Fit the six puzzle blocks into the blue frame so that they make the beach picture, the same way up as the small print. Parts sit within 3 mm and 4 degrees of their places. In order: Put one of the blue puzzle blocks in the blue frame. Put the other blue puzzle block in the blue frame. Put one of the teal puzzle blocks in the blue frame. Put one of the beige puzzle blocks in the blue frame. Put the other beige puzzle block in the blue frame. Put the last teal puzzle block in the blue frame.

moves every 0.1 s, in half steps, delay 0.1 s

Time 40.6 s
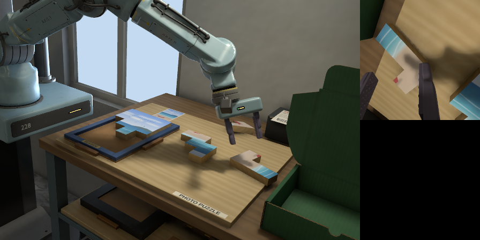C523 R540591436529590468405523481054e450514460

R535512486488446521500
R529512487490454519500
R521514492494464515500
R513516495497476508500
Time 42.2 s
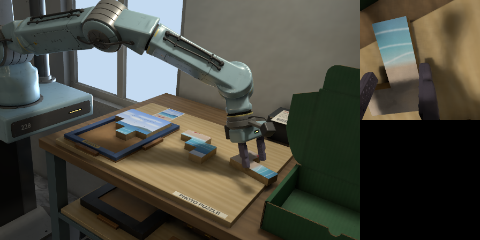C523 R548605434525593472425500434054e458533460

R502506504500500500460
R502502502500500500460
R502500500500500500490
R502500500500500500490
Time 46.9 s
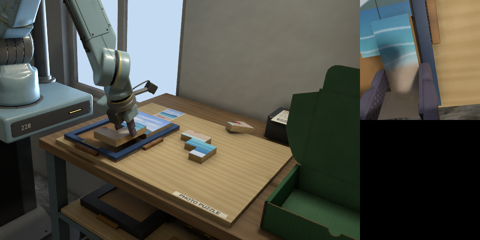C523 R474599456521593531583500444039e422485460

hold
hold
R502500500
R502502500500500498500
R500506498
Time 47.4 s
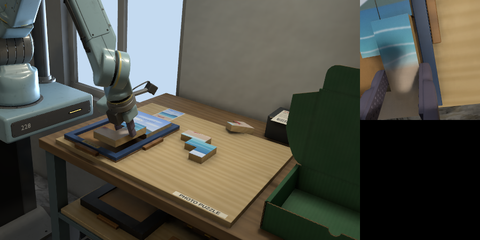C523 R474599456521593531583500444039e422485460

R500510498
R500510500
R500510502
R500510504
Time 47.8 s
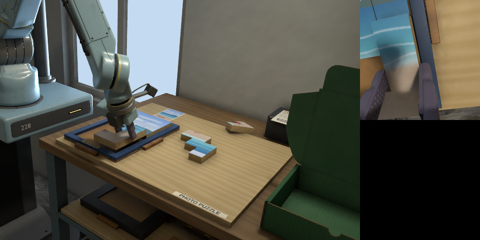C523 R475601456522592531583499444039e422486459

R500512502
R500512500
R500510500
R500510500
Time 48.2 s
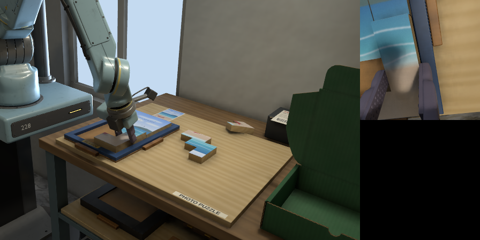C523 R474604456522592531583499444039e423488458

R500510500
R500508500
hold
hold
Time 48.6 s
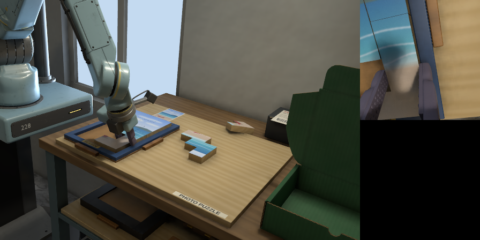C523 R475606456522592531583500444039e424489457

R500500500
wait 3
R500500500500500500510
R500500500500500500506
hold
hold
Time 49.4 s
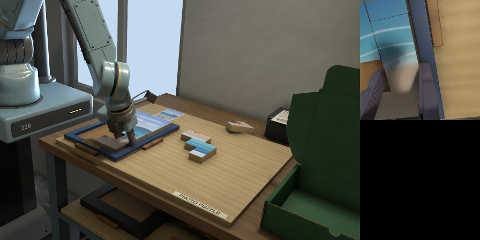C523 R475606456522592531583500444045e424489457

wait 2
R502498500
R502496498
R502490498
R500484500500500500509
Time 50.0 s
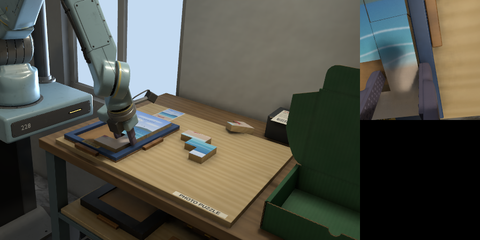C523 R475605456522592531583500444045e424489457

R500476500
R502470502498500500500
R519468506490506499500
R538470516480512498500
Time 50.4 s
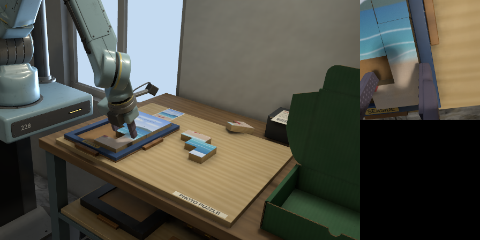C523 R475599456522593530583499444054e423486460

R559476524472518497500e531476579
R576480530468522498500e542482588
R589482539471526495500e548494585
R598484546481526492500e549504579
